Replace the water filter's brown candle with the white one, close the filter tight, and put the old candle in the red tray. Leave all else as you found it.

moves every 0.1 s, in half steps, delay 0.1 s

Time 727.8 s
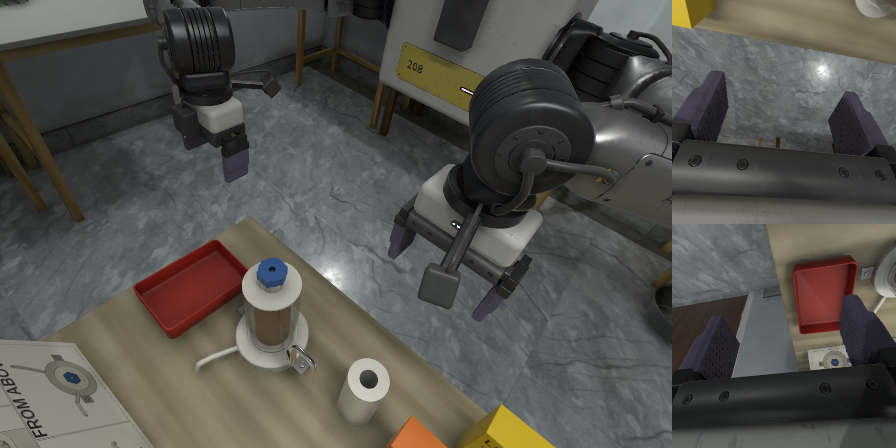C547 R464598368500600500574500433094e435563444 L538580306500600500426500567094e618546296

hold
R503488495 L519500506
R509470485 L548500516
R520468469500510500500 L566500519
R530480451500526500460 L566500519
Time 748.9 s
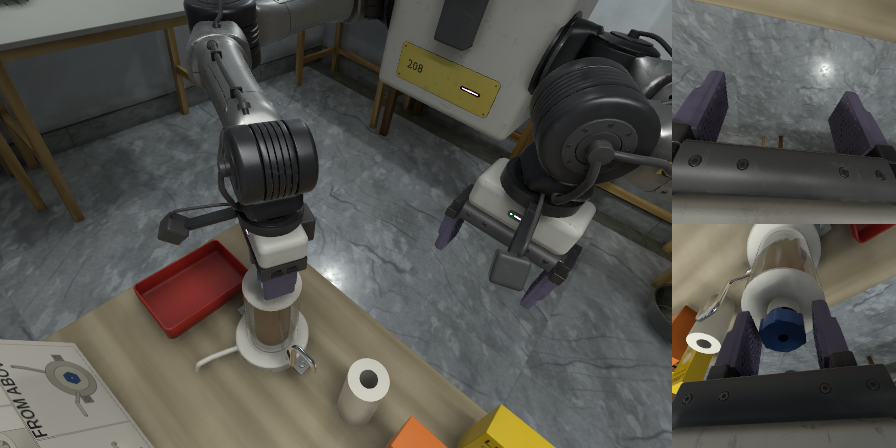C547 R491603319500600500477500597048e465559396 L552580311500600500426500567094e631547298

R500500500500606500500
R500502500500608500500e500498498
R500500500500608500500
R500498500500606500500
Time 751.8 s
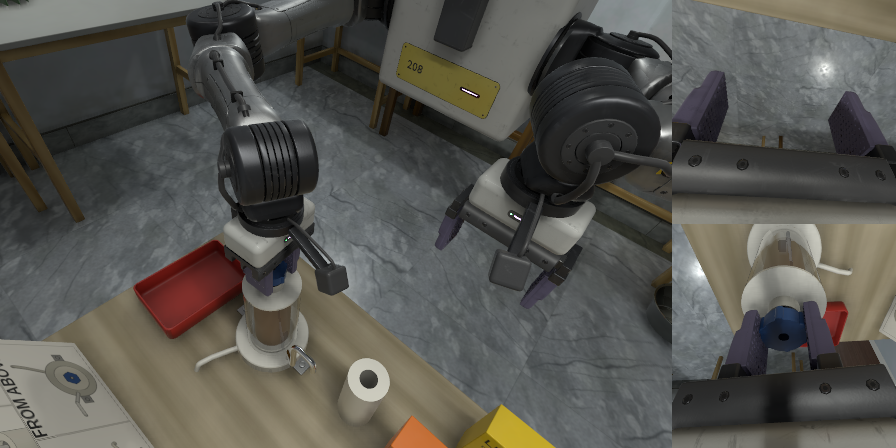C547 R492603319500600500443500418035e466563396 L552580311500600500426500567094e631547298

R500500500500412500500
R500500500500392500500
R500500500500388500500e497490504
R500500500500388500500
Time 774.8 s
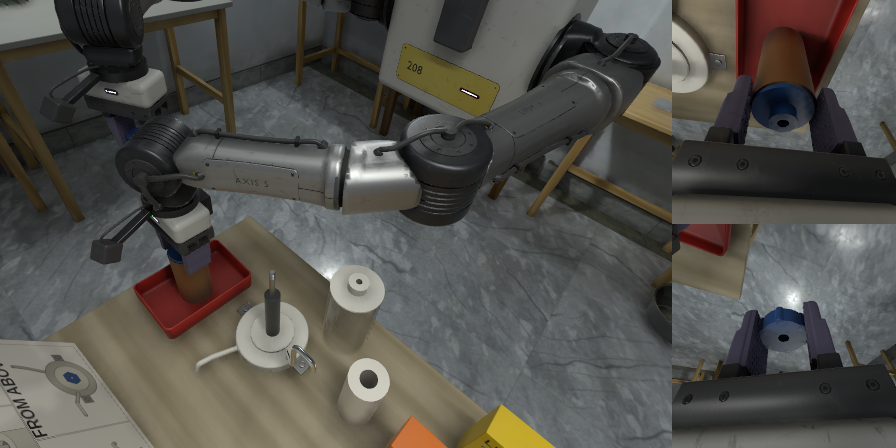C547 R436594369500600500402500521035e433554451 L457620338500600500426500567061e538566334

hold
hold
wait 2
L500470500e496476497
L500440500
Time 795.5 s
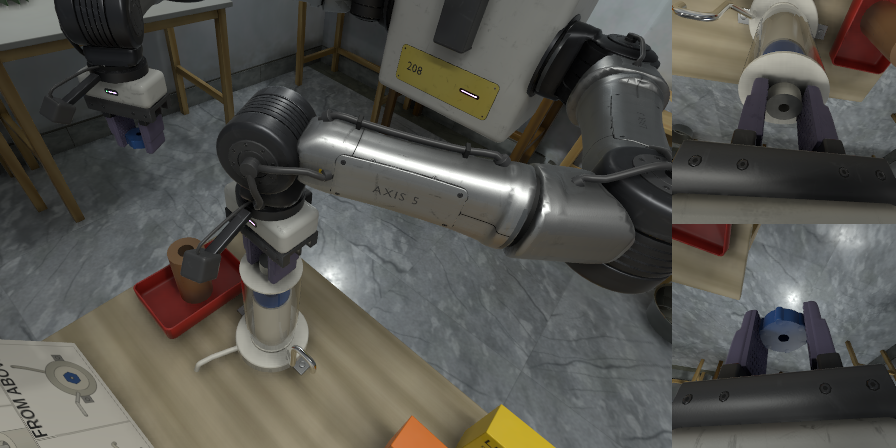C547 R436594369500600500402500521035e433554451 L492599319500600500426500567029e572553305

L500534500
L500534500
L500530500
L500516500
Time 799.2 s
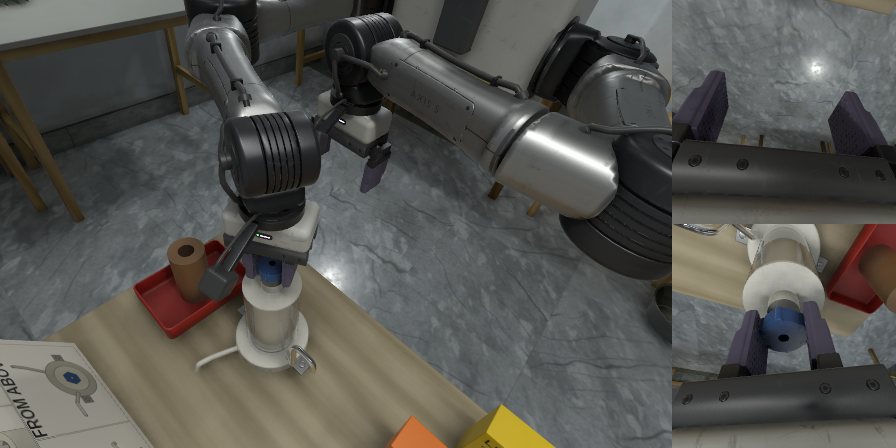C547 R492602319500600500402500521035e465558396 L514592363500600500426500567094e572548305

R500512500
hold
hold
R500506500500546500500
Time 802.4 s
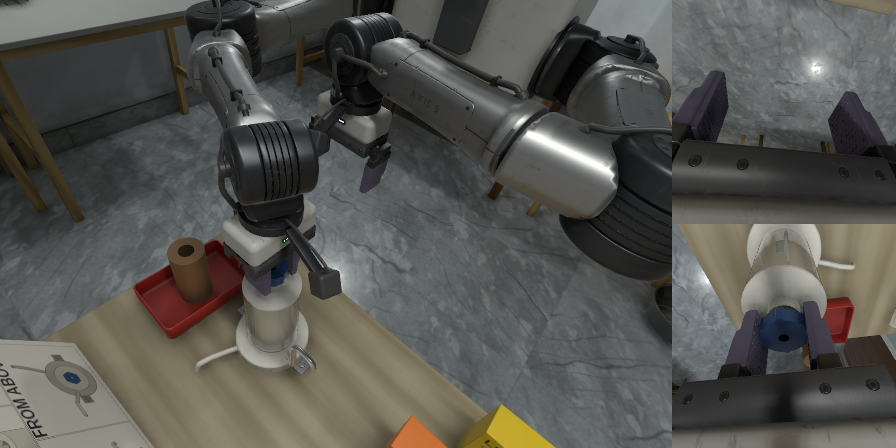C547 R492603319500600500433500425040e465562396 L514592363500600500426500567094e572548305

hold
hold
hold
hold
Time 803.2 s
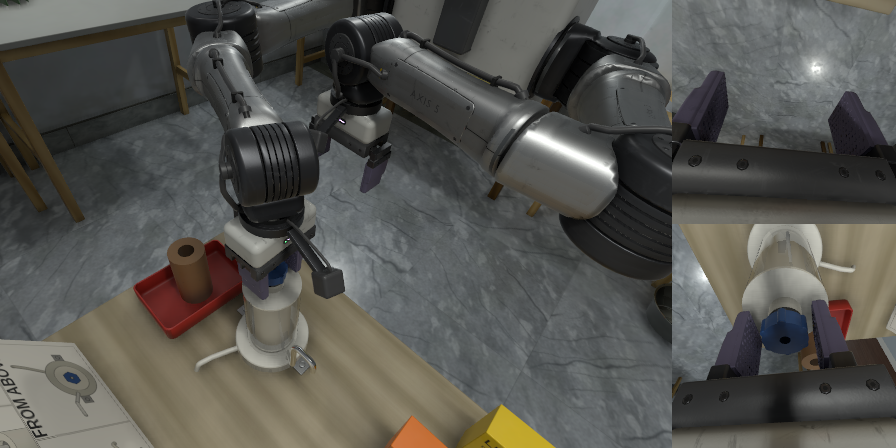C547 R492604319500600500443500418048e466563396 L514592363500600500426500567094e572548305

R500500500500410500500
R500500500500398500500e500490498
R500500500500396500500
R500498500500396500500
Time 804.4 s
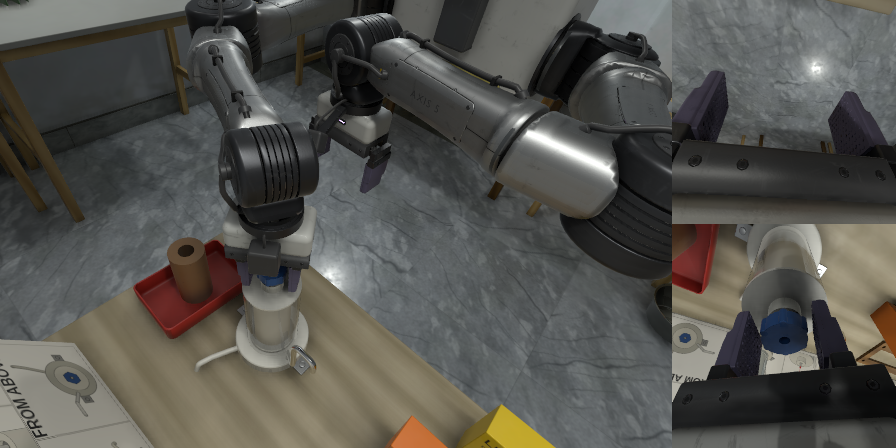C547 R492603319500600500598500521048e466561396 L514592363500600500426500567094e572547305

R500500500500396500500
R498500500500396500500
R500500500500396500500e500496498
R500500500500396500500
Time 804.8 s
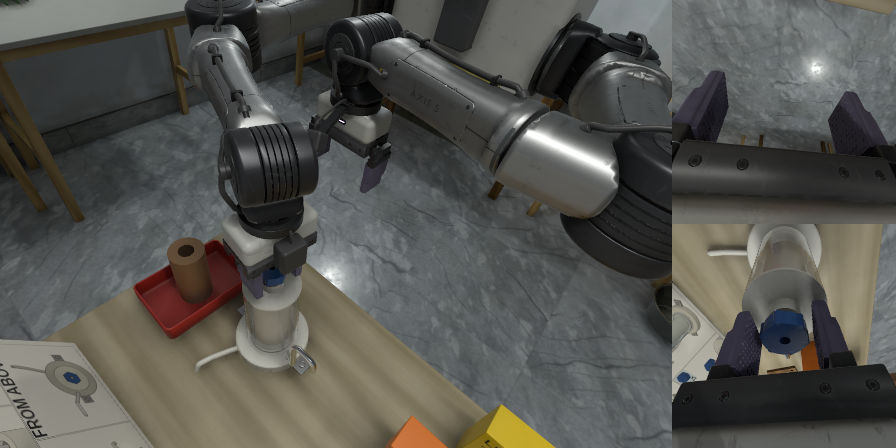C547 R492603319500600500562500578048e465560396 L514592363500600500426500567094e572547305

R500500500500396500500
R500500500500396500500e500490498
R500500500500396500500
R500498500500396500500
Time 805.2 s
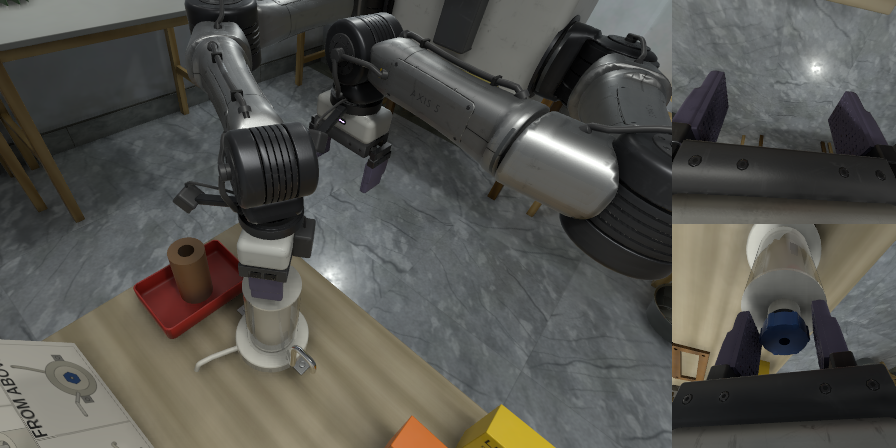C547 R492603319500600500479500598048e465559396 L514592363500600500426500567094e572547305

R500500500500396500500
R500500500500396500500
R500500500500396500500e500496500
R500500500500396500500
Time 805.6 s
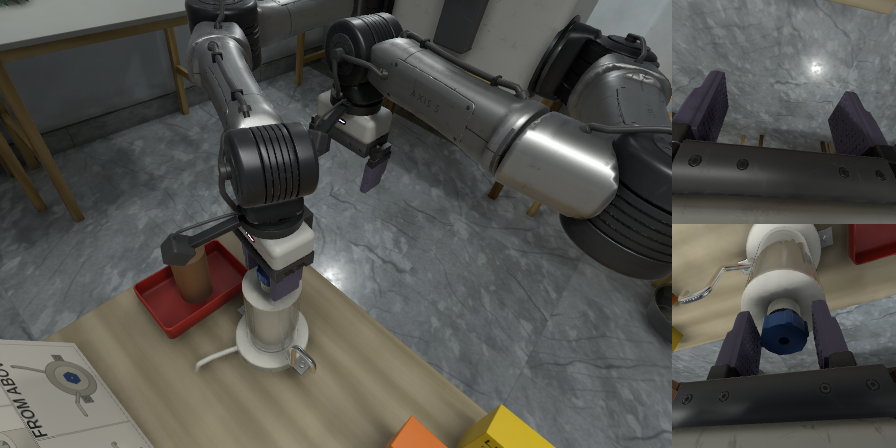C547 R492603319500600500422500563048e466559396 L514592363500600500426500567094e572547305

R500500500500402500500
R500502500500438500500
hold
hold
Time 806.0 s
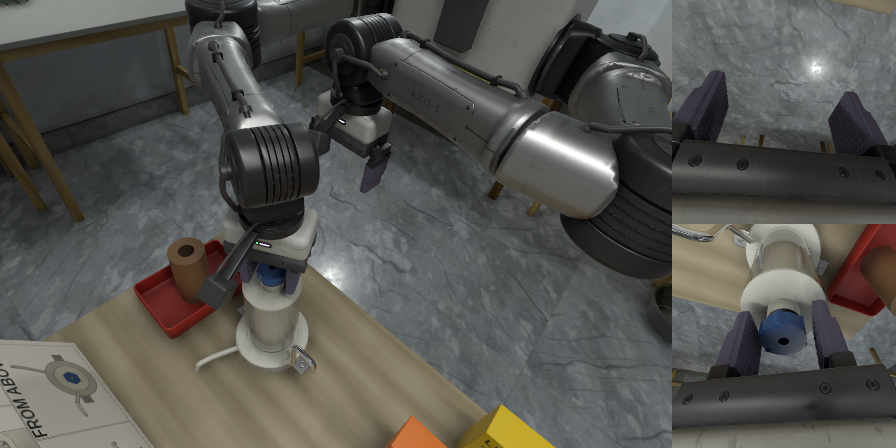C547 R492604319500600500402500520048e466559396 L514592363500600500426500567094e572547305

R500498500500500500460
R500498500500500500460
R500500500500500500460
R500500500500500500460
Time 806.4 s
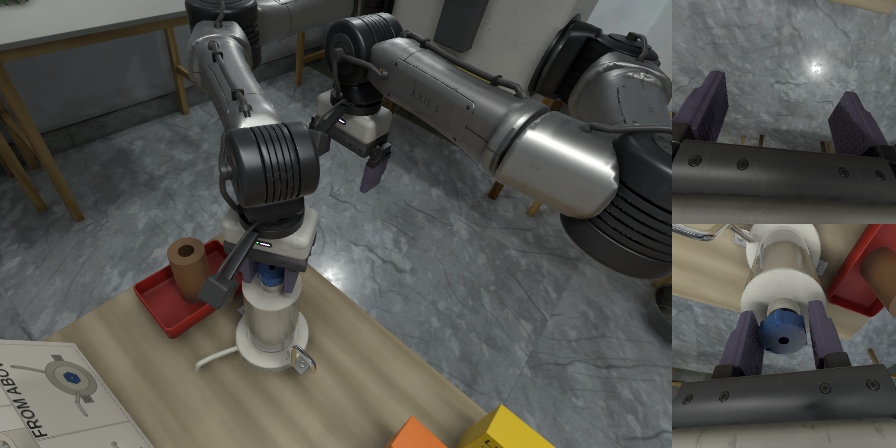C547 R492603319500600500402500520035e466559396 L514592363500600500426500567094e572547305

R500500500500500500465
hold
R500500500500508500500
R500500500500546500500e500496500
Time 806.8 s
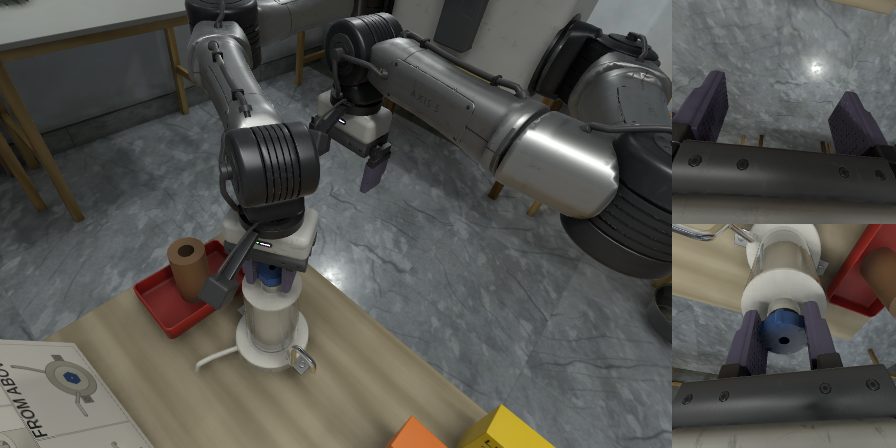C547 R492603319500600500404500527035e466559396 L514592363500600500426500567094e572547305

R500500500500588500500
R500500500500608500500
R500500500500612500500e497498504
R500500500500612500500
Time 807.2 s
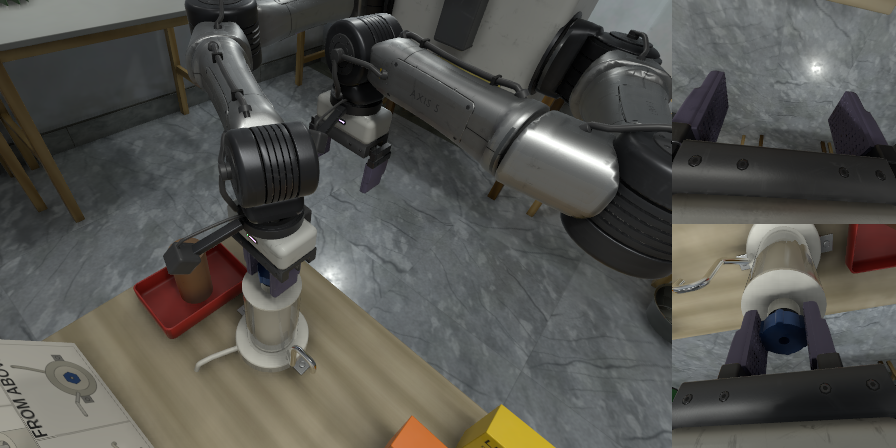C547 R492603319500600500452500588035e465559396 L514593363500600500426500567094e572548305

R500500500500610500500
R500500500500610500500
R500500500500612500500
R500500500500612502500e500496500
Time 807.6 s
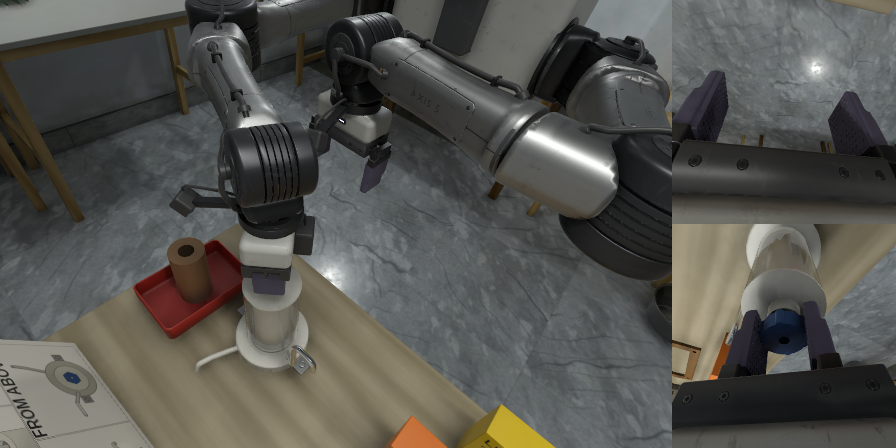C547 R492603319500600500523500597035e465560396 L514592363500600500426500567094e572548305

R500500500500610502500
R500500500500612500500
R500500500500612500500
R500500500500612502500e500498500
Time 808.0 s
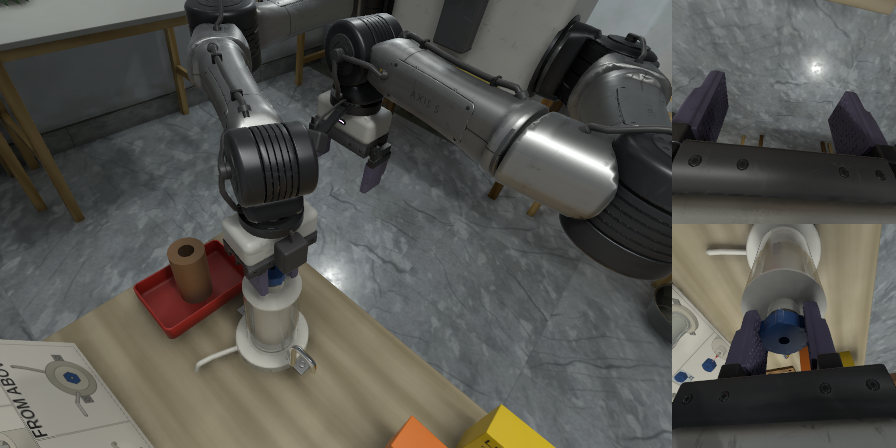C547 R492604319500600500592500539035e465560396 L514592363500600500426500567094e572548305

R500500498500610500500
R500500498500610500500
R500500500500612500500
R498500500500612500500e500502498
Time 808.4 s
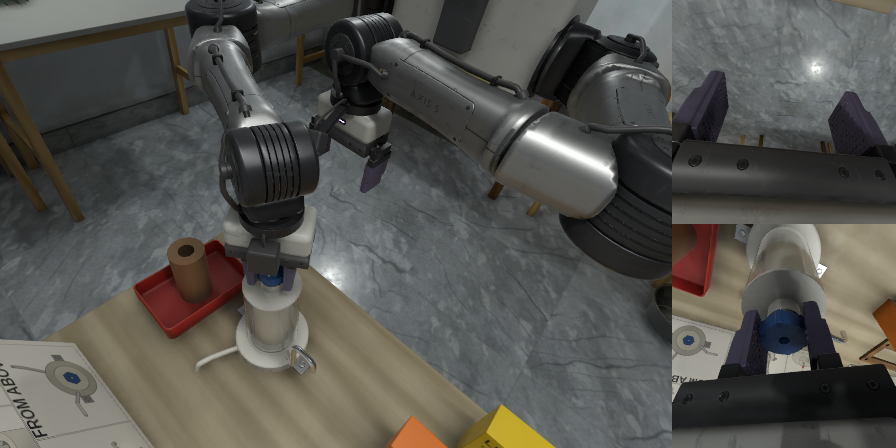C547 R492604319500600500591500458035e465561396 L514592363500600500426500567094e572548305

R498500500500612500500
R498500500500612500500
R498500500500612500500e500498498
R498500500500610500500
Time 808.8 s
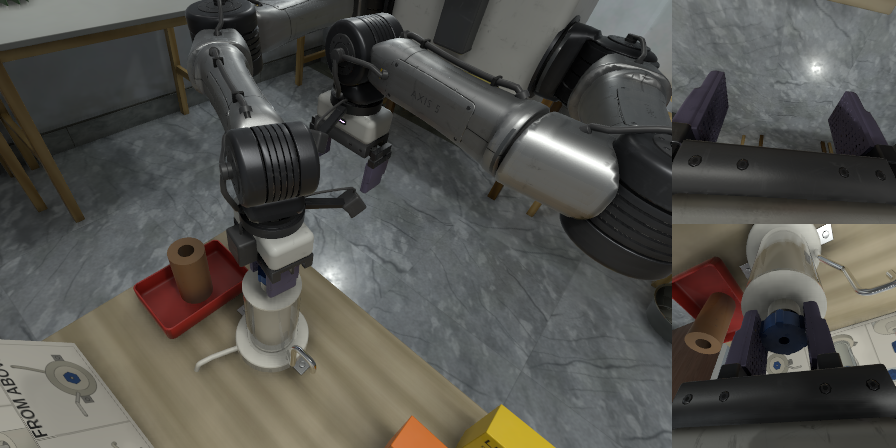C547 R492604319500600500539500408035e465561396 L514592363500600500426500567094e572548305

R498500500500610500500
R498498500500612500500
R498498500500608500500e500502502
R498498500500590500500
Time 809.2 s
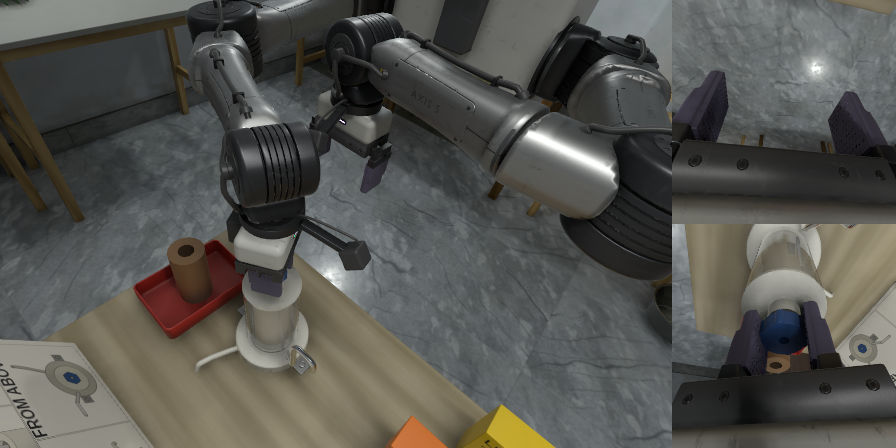C547 R492604319500600500460500409035e466562396 L514592363500600500426500567094e572548305

R498498500500566500513
R498498500500536500500
R498498500500512500500
hold
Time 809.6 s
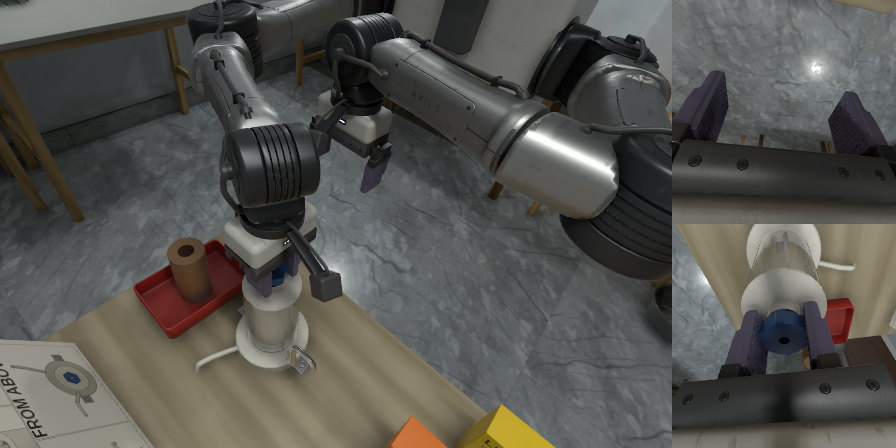C547 R492604319500600500433500426035e466563396 L514592363500600500426500567094e572548305

hold
hold
hold
hold
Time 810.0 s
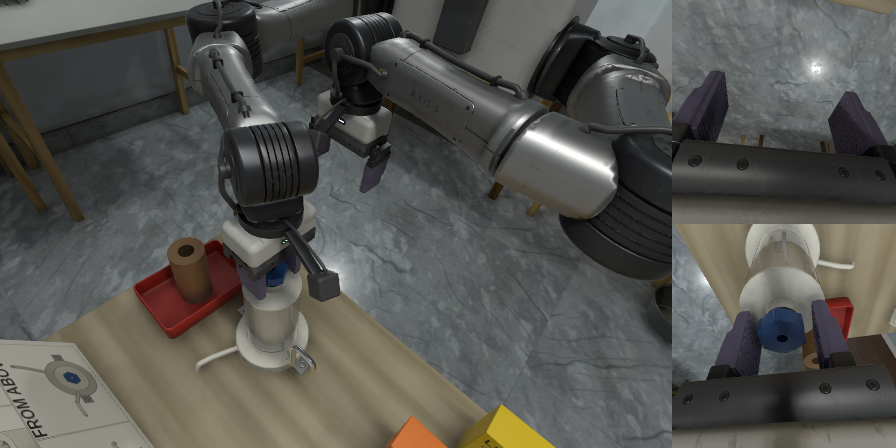C547 R491603319500600500433500426048e466563396 L514592363500600500426500567094e572548305

R502500500500456500500
R500500500500410500500e500494498
R500502500500394500500
R500500500500394500500
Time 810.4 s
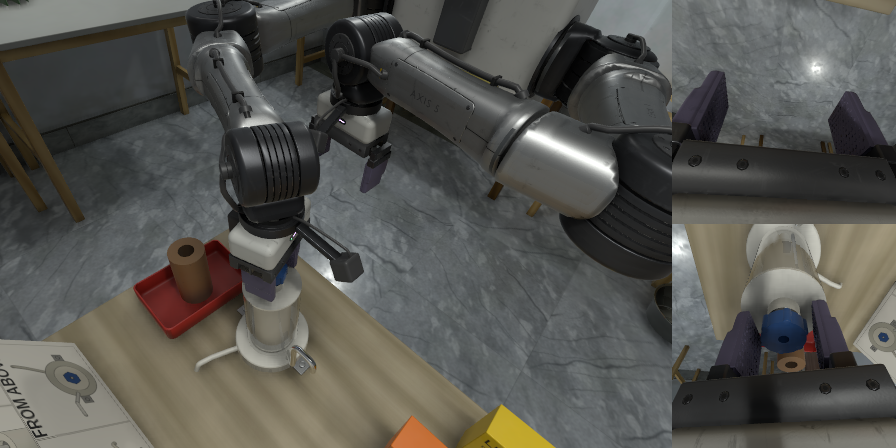C547 R492603319500600500479500402048e466562396 L514592363500600500426500567094e572547305

R500500500500392500500e498492502
R500500500500392500500
R500500500500394500500
R500500500502394500500
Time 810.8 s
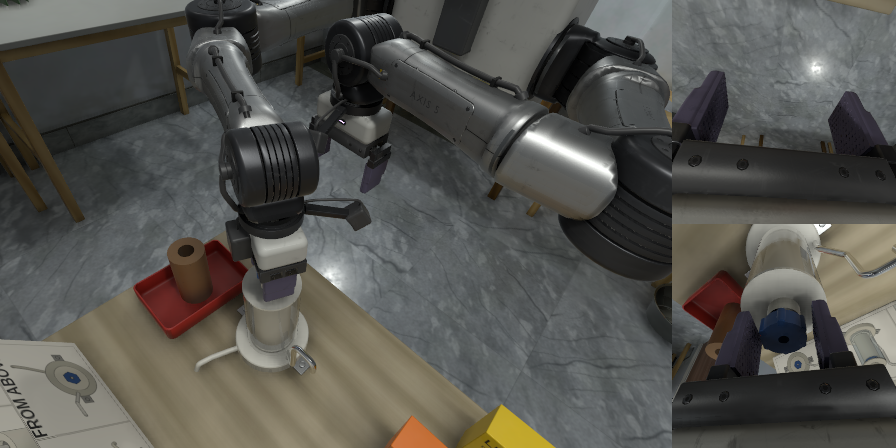C547 R492603319500600500556500417048e465561396 L514592363500600500426500567094e572548305

R500500500502392500500e502492498
R500500500500392500500
R500500500500392500500
R500502502500394500500
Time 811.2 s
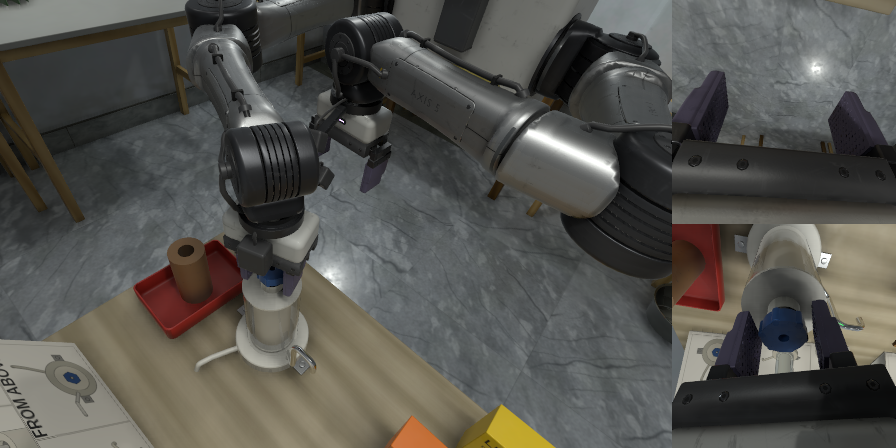C547 R492604319500600500599500484048e466560396 L514592363500600500426500567094e572547305

R502498500500394500500e500494498
R500500500500392500500
R498500500500392500500
R500500500500394500500
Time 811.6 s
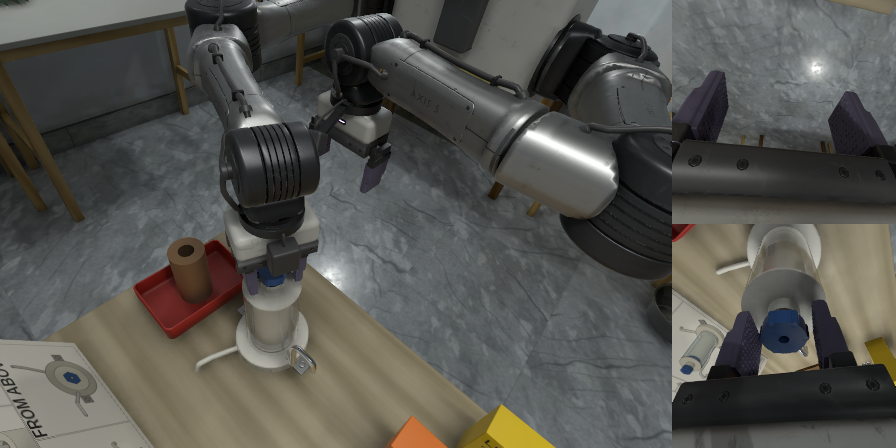C547 R492604319500600500580500560048e465560396 L514592363500600500426500567094e572547305

R500500500500394500500e500494498
R500500500500392500500
R500498500500394500500
R500498500500394500500e500492498
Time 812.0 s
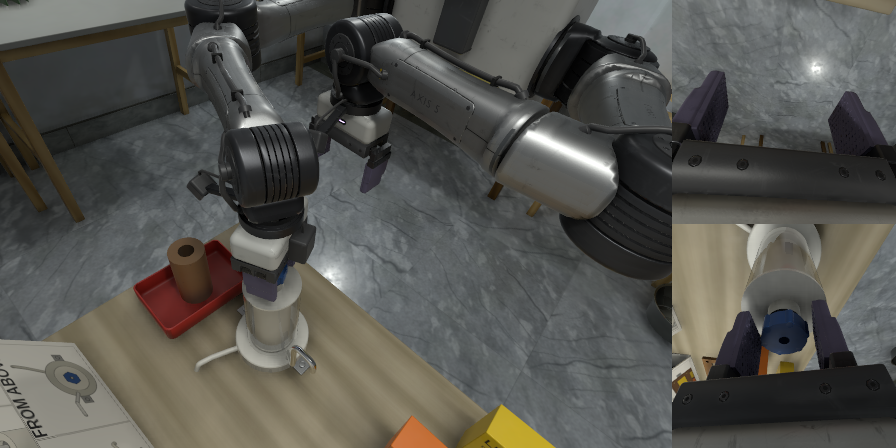C547 R492603319500600500512500599048e465560396 L514592363500600500426500567094e572548305

R500500500500392500500
R500500500500392500500
R500502500500394500500
R500500500500394500500e500498500
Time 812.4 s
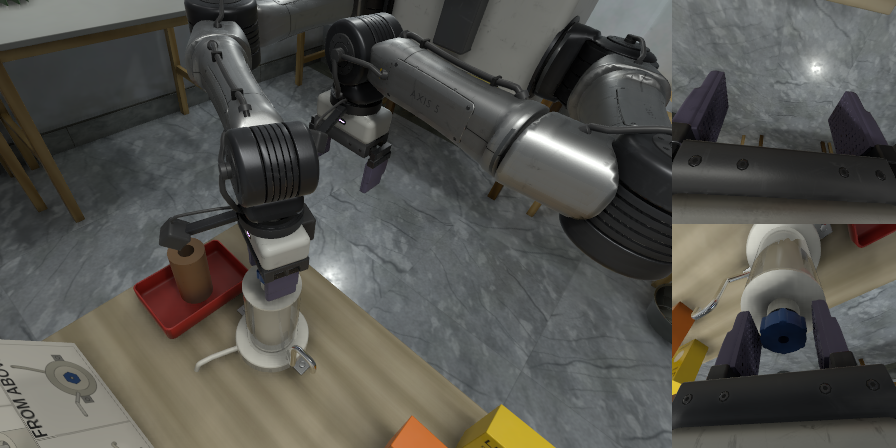C547 R492604319500600500430500571048e465559396 L514592363500600500426500567094e572548305

R500500500500394500500
R500500500500400500500
R500500500500436500500
hold
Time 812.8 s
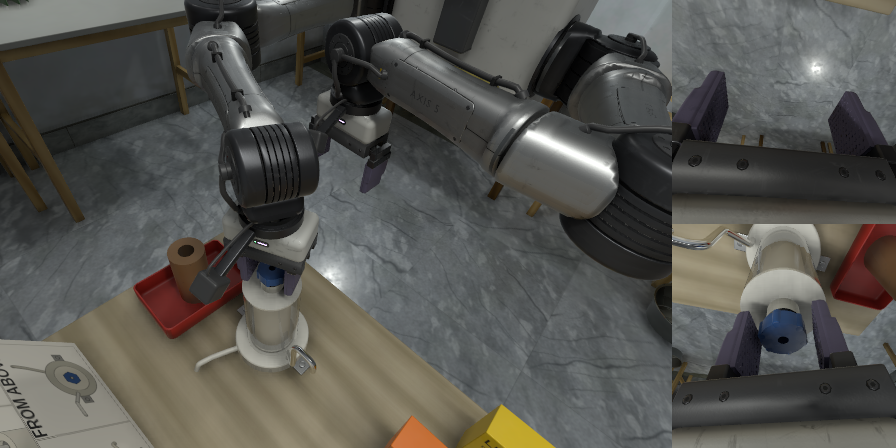C547 R492603319500600500402500520048e465559396 L514592363500600500426500567094e572547305

hold
R500500500500500500460
R500500500500500500460
R500500500500500500460
hold
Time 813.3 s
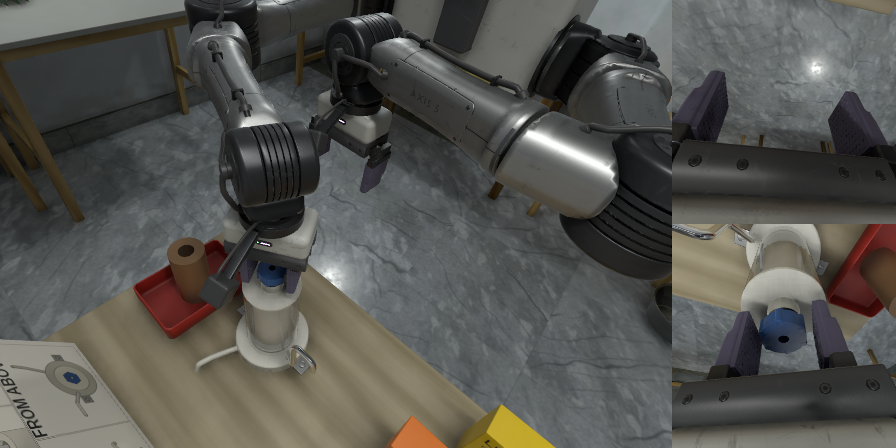C547 R492603319500600500402500520046e465559396 L514592363500600500426500567094e572547305

R500500500500500500460
R500500500500502500464
R500500500500508500500
R500500500500546500500e500492498
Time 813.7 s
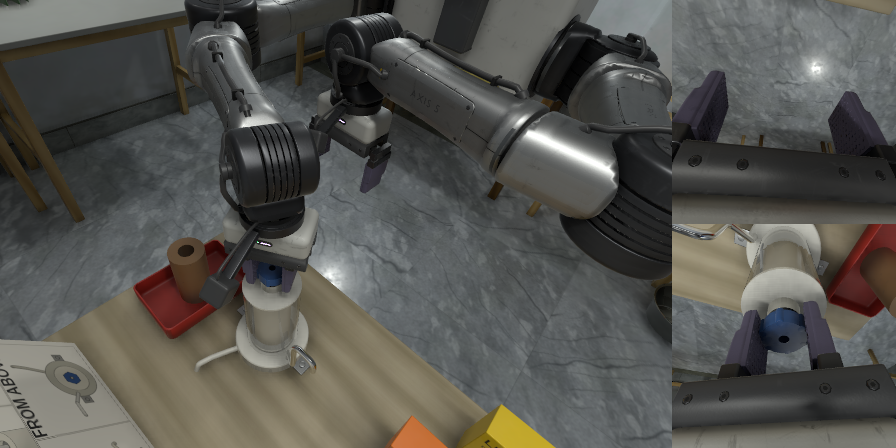C547 R492603319500600500402500521035e465559396 L514592363500600500426500567094e572547305

R500500500500588500500
R500500500500608500500
R500500500500610500500
R500500500500612500500e500502500
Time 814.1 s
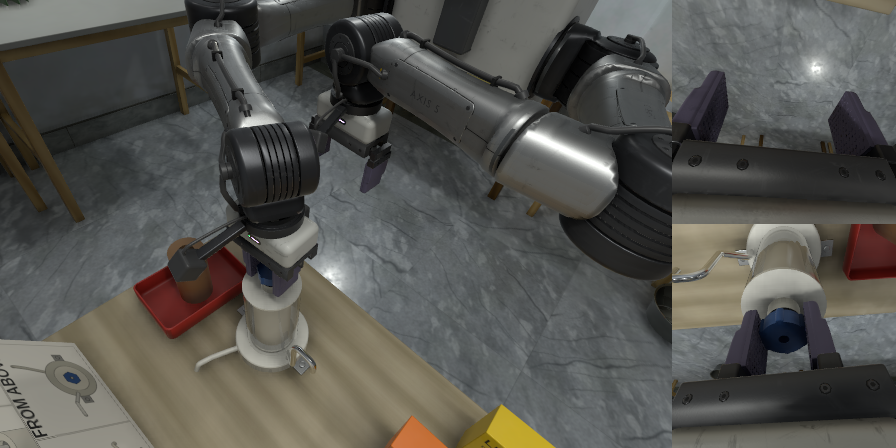C547 R492603319500600500435500576035e465559396 L514592363500600500426500567094e572548305

R500500500500612500500
R500500500500612500500e500500500
R500500500500610500500
R500500500500610500500
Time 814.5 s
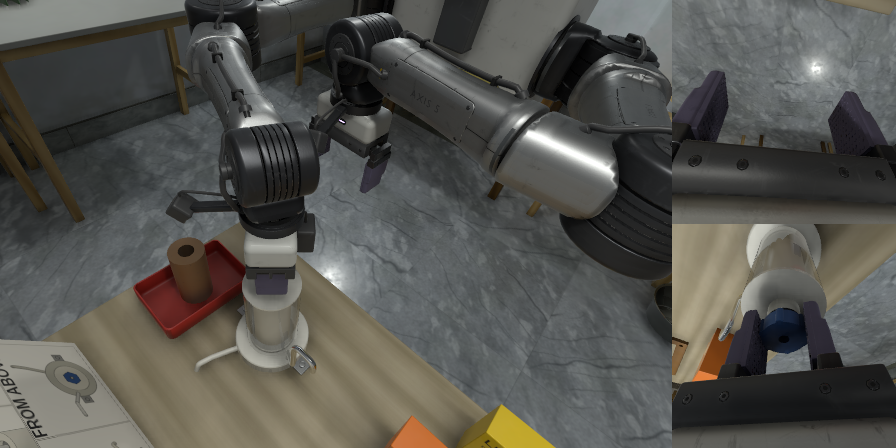C547 R492603319500600500522500597035e465559396 L514592363500600500426500567094e572547305

R500500500500612500500e500496498
R500500500500612500500
R500500500500612500500
R500500500500612500500
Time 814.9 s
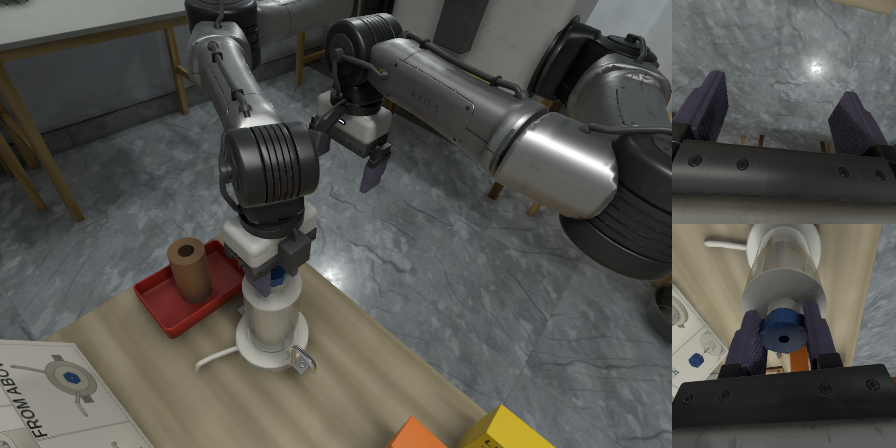C547 R492604319500600500582500558035e465560396 L514592363500600500426500567094e572548305

R500500500500610500500
R500500500500610500500e500496498
R500500500500612500500
R500500500500612500500
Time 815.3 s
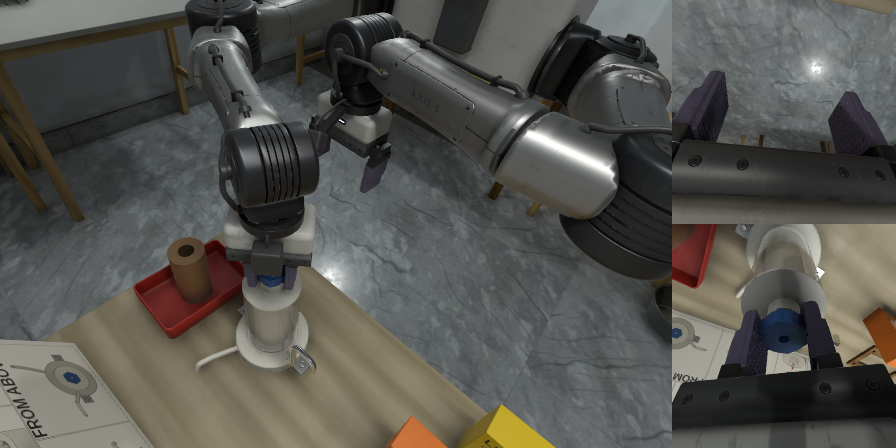C547 R492604319500600500595500468035e465560396 L514592363500600500426500567094e572548305

R500500500500612500500
R500500500500610500500
R500500500500610500500e500500500
R500498500500612500500
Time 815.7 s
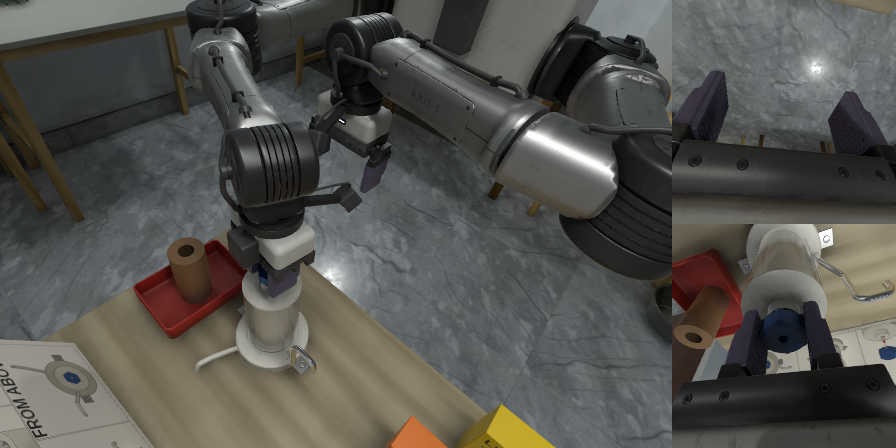C547 R492604319500600500540500408035e465561396 L514592363500600500426500567094e572548305

R500498500500612500500
R500498500500612500500
R500498500500608500500e500500500
R500498500500588500500
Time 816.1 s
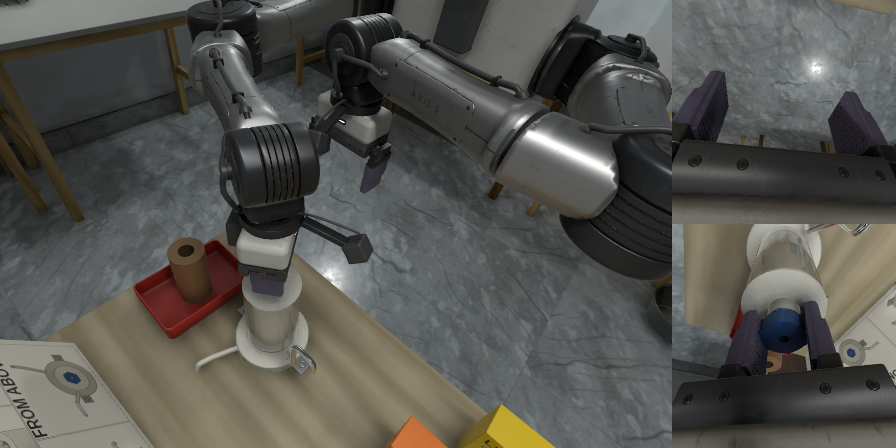C547 R492604319500600500468500405035e466562396 L514592363500600500426500567094e572548305

R500498500500566500513
R500498500500536500500
R500498500500512500500
hold
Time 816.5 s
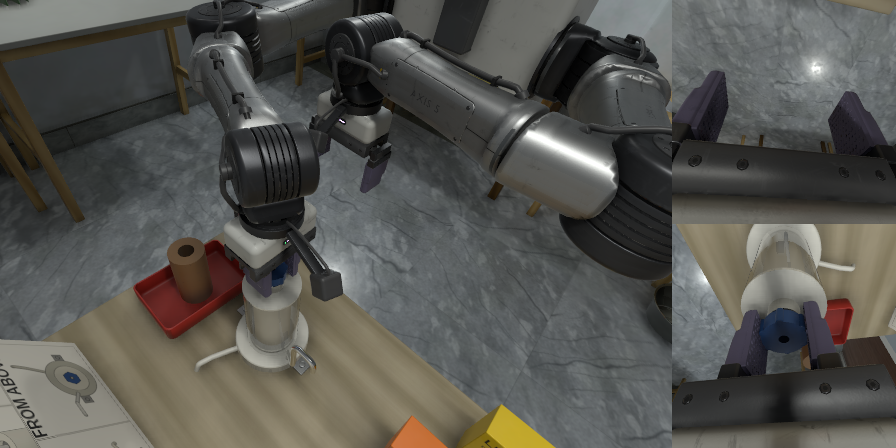C547 R492603319500600500433500426048e466563396 L514592363500600500426500567094e572548305

hold
hold
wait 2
R500500500500456500500
R500500500500410500500e500494498
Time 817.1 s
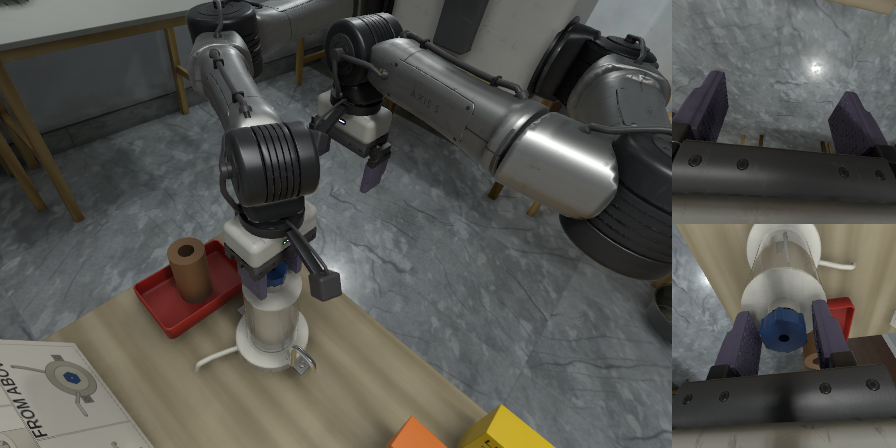C547 R492603319500600500436500423048e466563396 L514592363500600500426500567094e572548305

R500500500500394500500
R498500500500394500500
R500500500500392500500e500496498
R500500500500392500500
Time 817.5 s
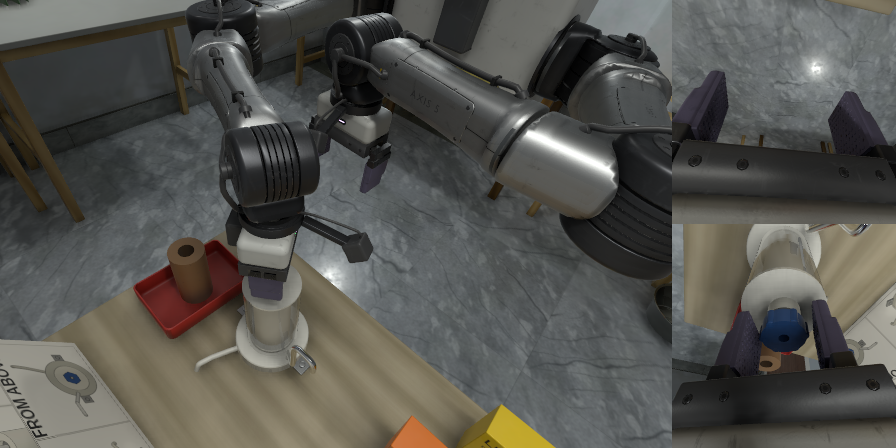C547 R492603319500600500520500402048e466562396 L514592363500600500426500567094e572547305

R500500500500394500500
R500500500500394500500e500494498
R500500500500392500500
R500500500500392500500
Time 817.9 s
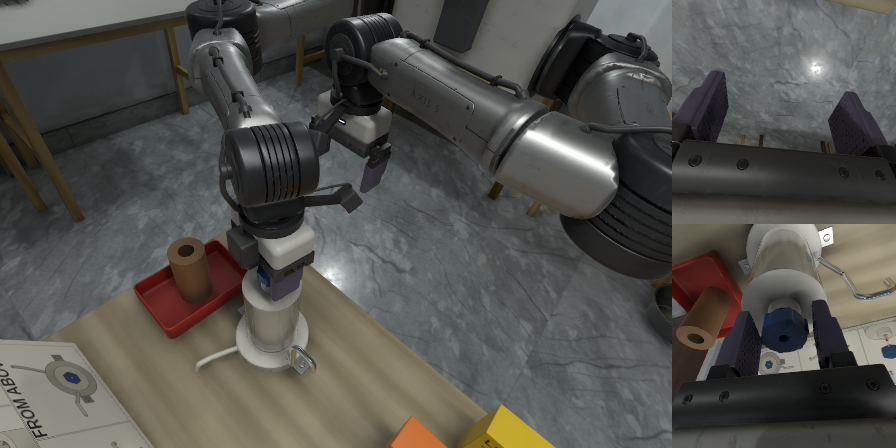C547 R492603319500600500584500446048e465561396 L514592363500600500426500567094e572547305

R500502500502394500500e500494502
R500500500500394500500
R500498500500392500500
R500498500500392500500
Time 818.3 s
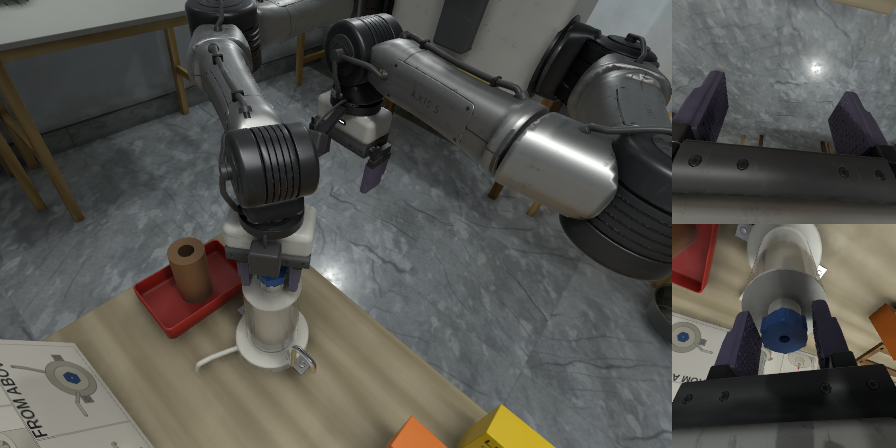C547 R492603319500600500597500524048e465560396 L514592363500600500426500567094e572547305

R500500500500394500500e500494498
R500502500500394500500
R500500500500392500500
R500500500500392500500
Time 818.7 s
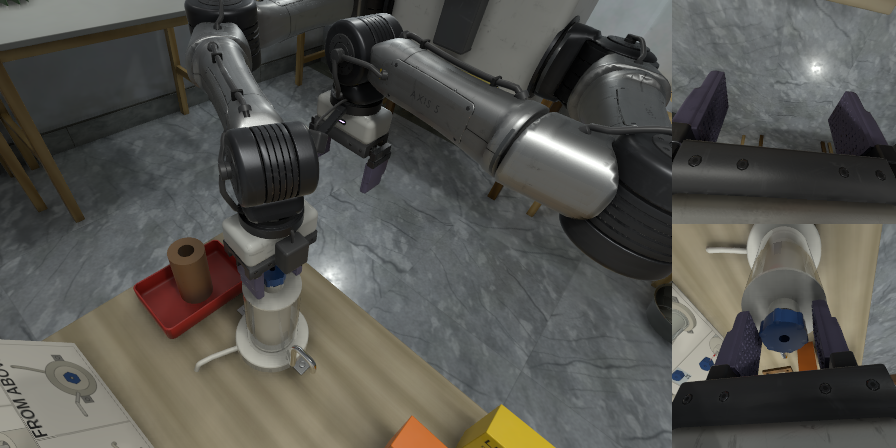C547 R492604319500600500550500587048e465560396 L514592363500600500426500567094e572548305

R500500500500394500500e500490498
R500500500500394500500
R500498500500392500500
R500500500500392500500
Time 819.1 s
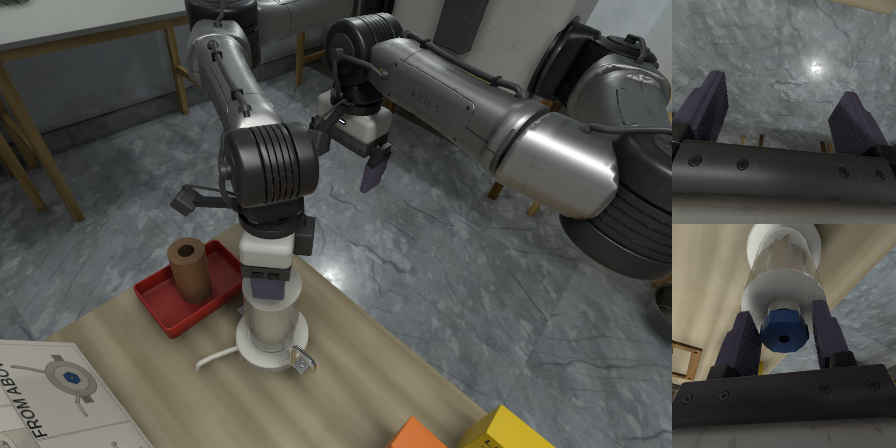C547 R492603319500600500472500596048e465559396 L514592363500600500426500567094e572548305

R500500500500394500500
R500500500500394500500e500496500
R500500500500392500500
R500500500500400500500
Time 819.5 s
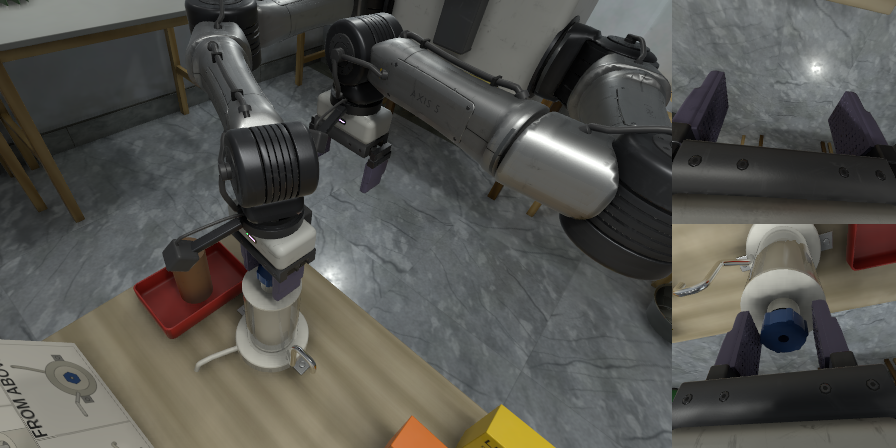C547 R492603319500600500417500555048e465558396 L514592363500600500426500567094e572547305

R500502500500438500500
R500500500498478500500
hold
R500500500500500500460
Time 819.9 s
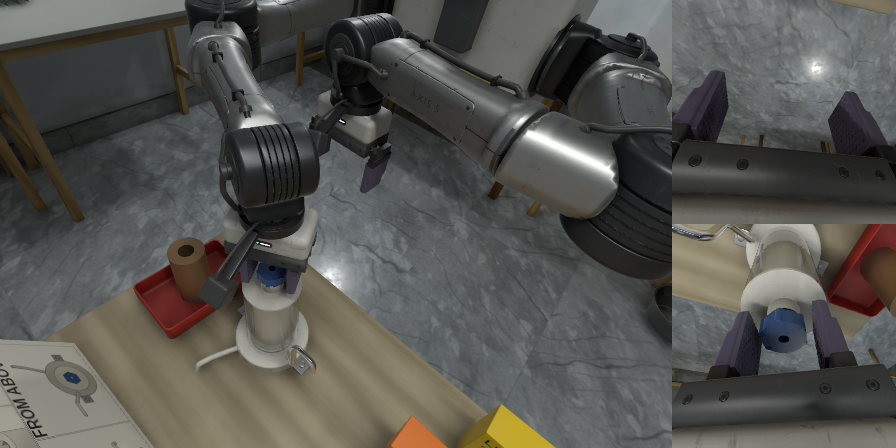C547 R492604319500600500402500520048e465559396 L514592363500600500426500567094e572547305

R500500500500500500460
R500500500500500500460
hold
hold
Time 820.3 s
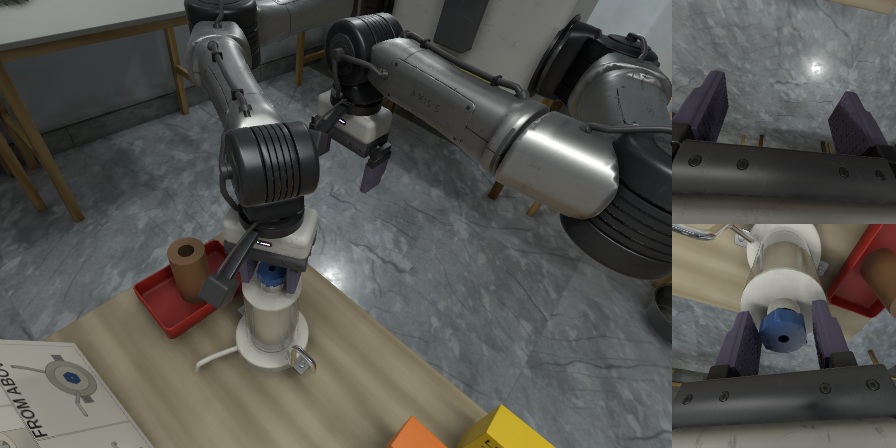C547 R492604319500600500402500520041e465559396 L514592363500600500426500567094e572547305

R500500500500500500460
hold
hold
R500500500500508500500
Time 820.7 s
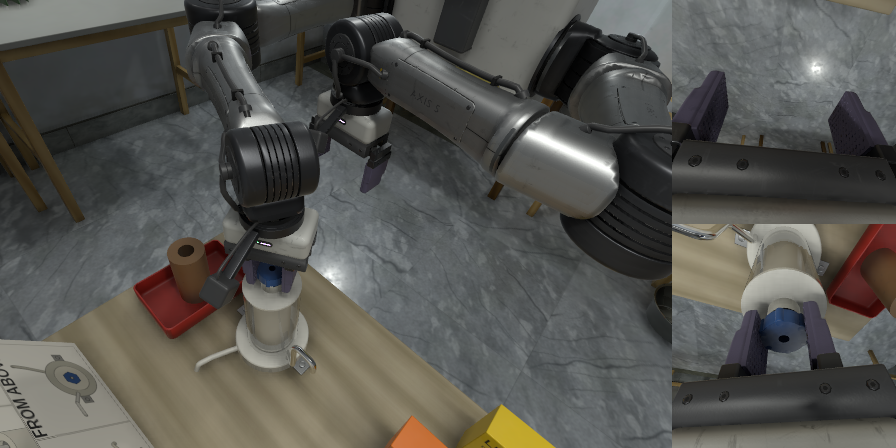C547 R492604319500600500402500521035e465559396 L514592363500600500426500567094e572547305

R500500500500548500500e500492498
R500500500500588500500
R500500500500606500500
R500498500500610500500
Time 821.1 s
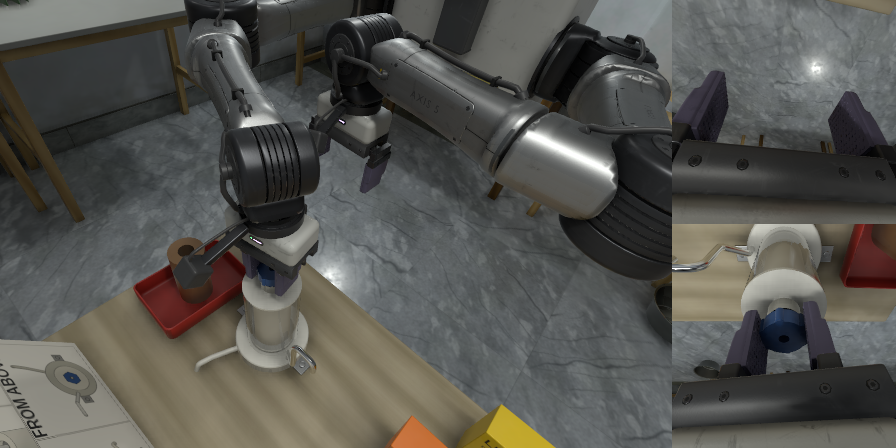C547 R492604319500600500434500575035e465559396 L514592363500600500426500567094e572548305

R500498500500612500500e500502502
R500498500500612500500
R500498500500612500500e500500502
R500498500500612500500
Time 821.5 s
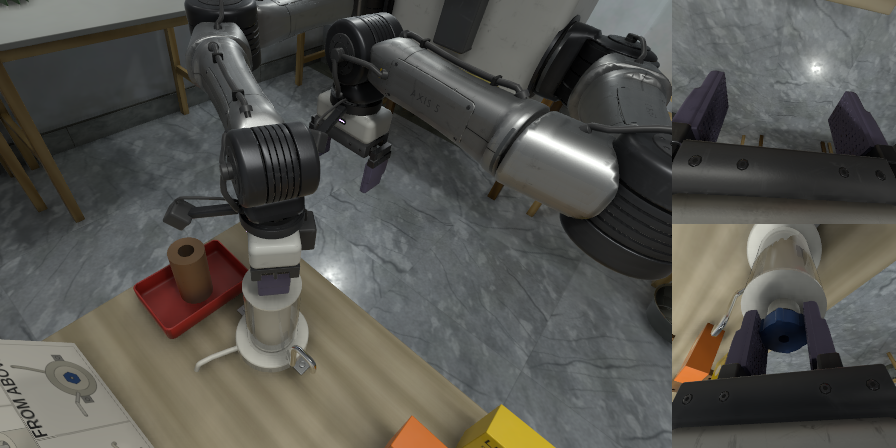C547 R492604319500600500512500599035e465559396 L514592363500600500426500567094e572547305

R500498500500610500500e500496500
R500498500500610500500
R500498500500612500500
R500498500500612500500
